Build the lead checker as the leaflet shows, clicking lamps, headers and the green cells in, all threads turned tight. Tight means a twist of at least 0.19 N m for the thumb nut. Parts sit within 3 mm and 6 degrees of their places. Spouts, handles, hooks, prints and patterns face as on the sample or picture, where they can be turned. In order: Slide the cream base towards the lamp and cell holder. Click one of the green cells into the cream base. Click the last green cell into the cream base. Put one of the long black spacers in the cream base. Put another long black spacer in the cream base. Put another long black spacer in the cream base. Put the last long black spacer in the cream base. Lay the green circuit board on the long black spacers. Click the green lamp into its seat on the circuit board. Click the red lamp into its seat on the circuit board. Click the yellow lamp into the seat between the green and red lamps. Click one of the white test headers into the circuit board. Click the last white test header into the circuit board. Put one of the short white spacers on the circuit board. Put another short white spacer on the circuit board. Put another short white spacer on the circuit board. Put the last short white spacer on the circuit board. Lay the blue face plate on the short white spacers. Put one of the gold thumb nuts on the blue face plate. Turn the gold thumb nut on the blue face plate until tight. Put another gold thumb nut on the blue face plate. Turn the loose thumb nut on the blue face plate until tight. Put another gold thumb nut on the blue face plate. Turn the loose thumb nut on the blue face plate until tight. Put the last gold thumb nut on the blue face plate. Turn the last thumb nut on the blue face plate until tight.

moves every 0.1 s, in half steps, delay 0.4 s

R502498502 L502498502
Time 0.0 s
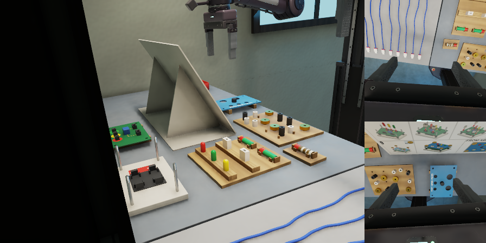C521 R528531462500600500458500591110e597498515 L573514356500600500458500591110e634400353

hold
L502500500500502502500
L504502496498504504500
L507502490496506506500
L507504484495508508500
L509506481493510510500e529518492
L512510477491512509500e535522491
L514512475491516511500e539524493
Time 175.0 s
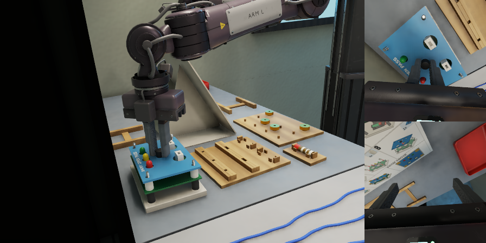C521 R505531514500600500511500599110e591498523 L483565373499600500593501463016e565495408

hold
hold
L502506502
L502514502
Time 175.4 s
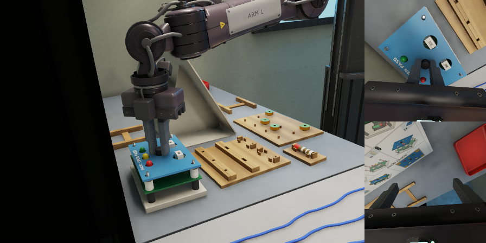C521 R504531514500600500511500599110e591498523 L482563373499600501593501462017e565496409

L502510502498500500500
hold
hold
hold
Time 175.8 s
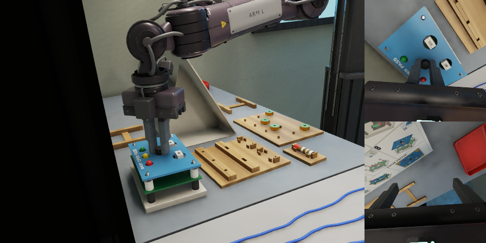C521 R505531514500600500511500599110e591498523 L482564373499600501592502462016e565496409

L502496500
L504488500
L504486500
hold
L502494502
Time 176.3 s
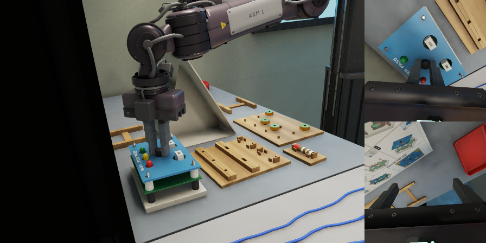C521 R505531514500600500511500599110e591498523 L482564374499600501592502462016e565496408

hold
hold
hold
hold
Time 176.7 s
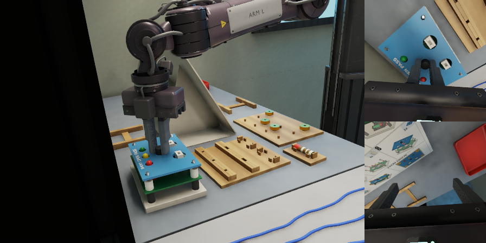C521 R504531514500600500511500599110e591498523 L483563373499600501592501462016e565496409

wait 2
L504506500
L504516500
L504512500
hold
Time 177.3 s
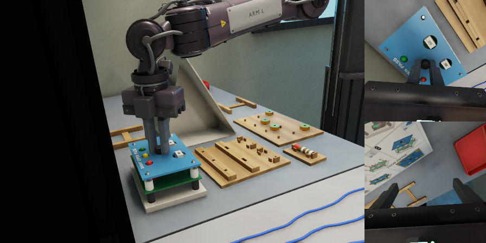C521 R504531514500600500511500599110e591498523 L482563373499600501592501462016e565496409

hold
L502496502500502500500
L502486502
L502484502
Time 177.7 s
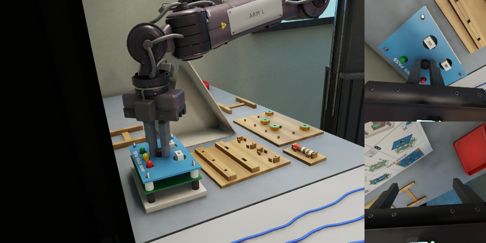C521 R505531514500600500511500599110e591498523 L483564373499600501592501462017e565495408

hold
hold
hold
L502508502
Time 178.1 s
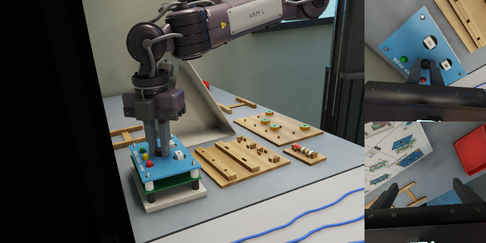C521 R504532514500600500511500599110e591498523 L483564373499600501592501461017e565496409

L502518500498500500500
L502512500
hold
hold
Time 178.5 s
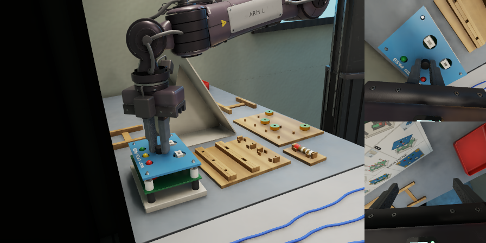C521 R505531514500600500511500599110e591498523 L483563373499600501592501461016e565496409

L502502502500500500510
L502502502500500500506
hold
hold
L502488502500502500509
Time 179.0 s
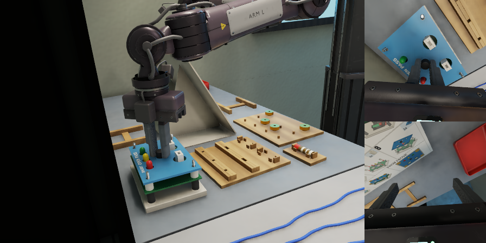C521 R505531514500600500511500599110e591498523 L483565373499600500592501461016e565495408

L502470502498502500500
L514464507496510500500
L535472515496528502500
L562484527496546502500
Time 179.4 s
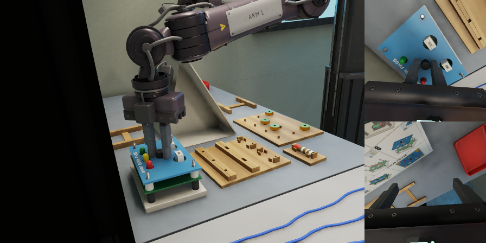C521 R504531514500600500511500599110e591498523 L482565373499600500592501461022e565495408

L587494544498558502500
L602502558498562502500
L605508566500564500500e601500551
L603514568500560498500e597492545
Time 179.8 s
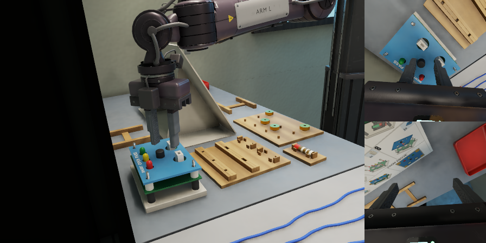C521 R504532514500600500511500599110e591498523 L487559375498600497585500447036e569497410

L601516570502556498500e594486533
L601516570502552496500
L601516572502546494500
L601518572503542492500
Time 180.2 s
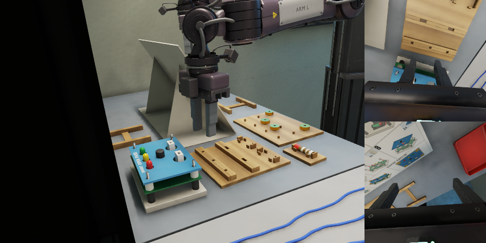C521 R505531514500600500511500599110e591498523 L509560388496600498552500414036e590499420

L599518573503538488500
L597516575501534486500
L593512577499530482500
L577510568499522482500
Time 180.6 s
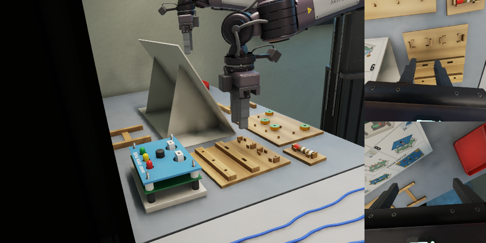C521 R504531514500600500511500599110e591498523 L531564403499600499516500401036e612494423

L554506550499514484500
L532502530501506488500
L513500513500502494500
hold
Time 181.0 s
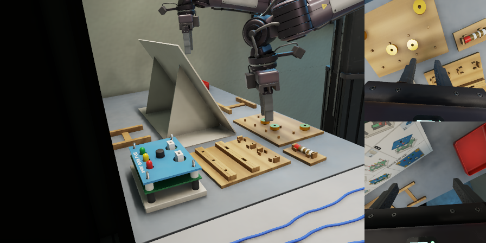C521 R505531514500600500511500599110e591498523 L552567419510599498490499400036e627485411

L502500500
hold
L502512500
L502532500
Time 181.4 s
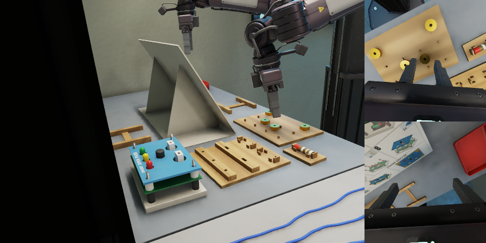C521 R504531514500600500511500599110e591498523 L558568424517598497486500401036e628484410

L500544500500500500497e482506471
L500548500
L502536500
L500514500
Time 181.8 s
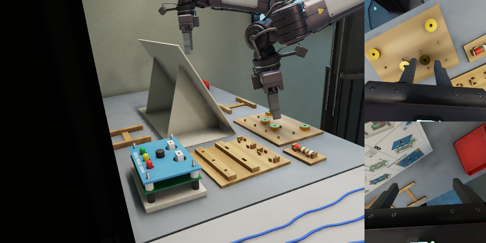C521 R505531514500600500511500599110e591498523 L558570424517598497486500401036e628484409

hold
hold
L504498500500500500467
hold
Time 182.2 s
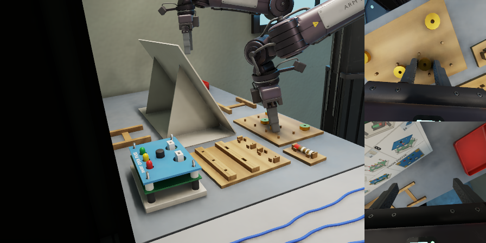C521 R504531514500600500511500599110e591498523 L558579424518598497486500401033e624485403

L502500500
hold
hold
hold
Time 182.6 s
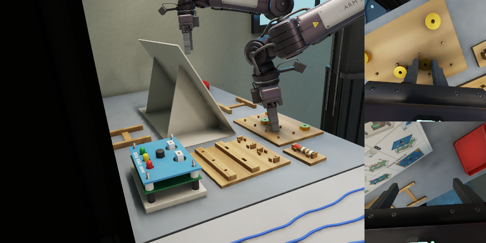C521 R505531514500600500511500599110e591498523 L558579424518598497486500401025e623486402

L502474500
L500452500500498502500
L494448498501488508500
L483452491501476514500
L452464470499450520500
L424478446496422522500
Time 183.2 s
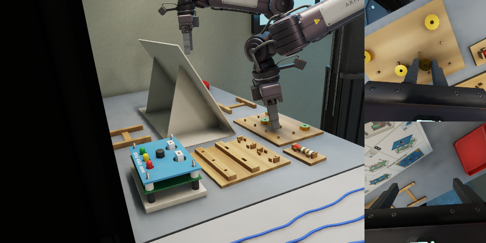C521 R504532514500600500511500599110e591498523 L558575424517598498486500401025e625485404

L413484433495408518500
L417486432493402512500
L425484434493400508500
L432482437494400504500
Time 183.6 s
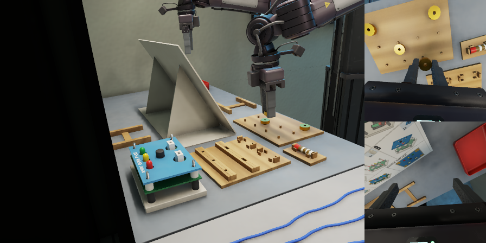C521 R505531514500600500511500599110e591498523 L550566419506600501515500401025e630483411

L438478437496400502500
L442476440498400502500
L446474444498400500500
L448474444498400500500
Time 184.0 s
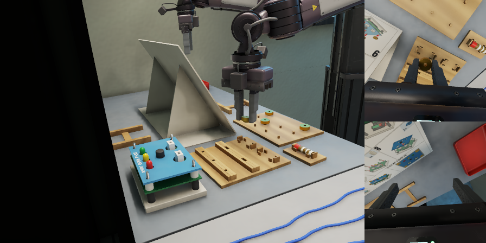C521 R504532514500600500511500599110e591498523 L532563405498600498579500438025e621490424

L448474446500402500500
L450474446502402500500
L450474446502402502500
L448476448502400504500
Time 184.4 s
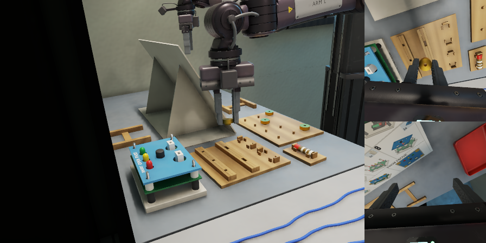C521 R504531514500600500511500599110e591498523 L519558392501600496599500511025e606496425

L448482448502400504500
L446486448502402506500
L446492448499402508500
L446500450497402508500e426488475
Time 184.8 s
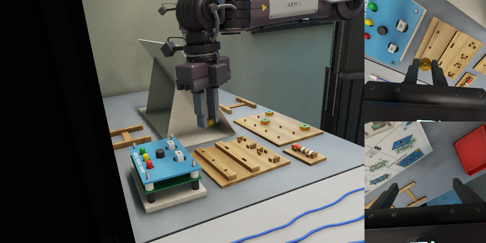C521 R504531514500600500511500599110e591498523 L507553380502600499564500577025e590499420

L446508450497402510500
L447516452493402512500
L451526454491402511500
L455530459489408509500
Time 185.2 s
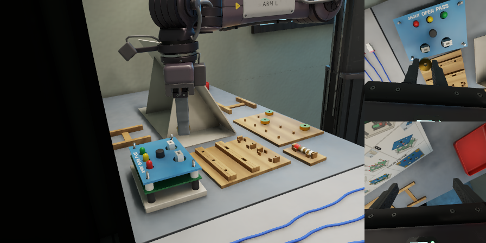C521 R504531514500600500511500599110e591498523 L495551368497600500493500600025e575498414

L468528472489430507500
L481520483492454505500
L492510493496476504500
hold
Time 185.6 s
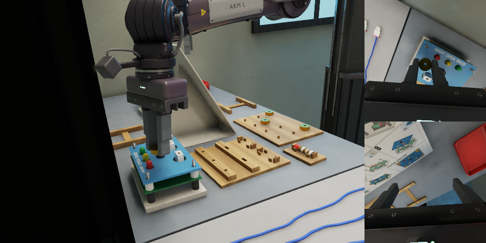C521 R504531514500600500511500599110e591498523 L482556357492599492427500568025e558494413

hold
hold
hold
hold
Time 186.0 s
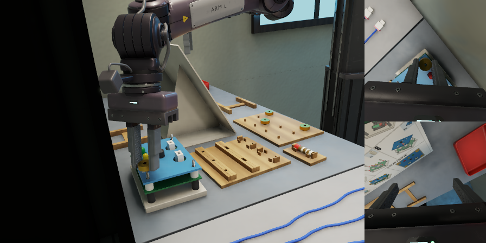C521 R504531514500600500511500599110e591498523 L478560353493599485410500543025e548489414

L502500502
L502502504
L502506504
L502508502498500500500
L502512502
